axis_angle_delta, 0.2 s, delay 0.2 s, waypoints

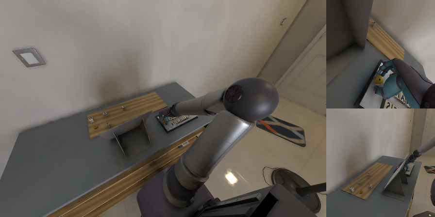R 433 -149 793, -1 0 -100, 100 9 -1, 35, tips 14 22 124, 24 72 125, 6 71 125, -10 41 59, -22 40 53. Base. Head -31 44. Camera 11 111 1411, 61 -37 -70, -51 -86 0

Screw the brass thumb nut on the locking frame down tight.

position: 0.0 -0.1 0.0; rotation: 0.01 0.00 1.00 47.2; gripper: 3.6; thumb: 0.0 -0.1 0.0; index: 0.0 0.1 0.0; middle: 0.0 0.1 0.0; ring: 0.0 0.1 0.6; little: 0.1 -0.1 0.5
base: 0.0 0.0 0.0
head: 0.3 -0.1
